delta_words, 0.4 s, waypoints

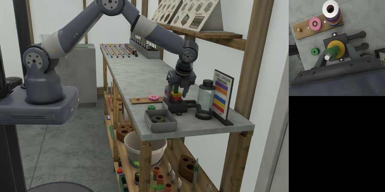R 156 360 1002, -9 93 36, 97 0 24, 62. Base. Camera 434, 1 35 94, 100 -4 0

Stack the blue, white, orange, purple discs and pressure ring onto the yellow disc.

R up 26 away 2 tipnear 1 B500500500
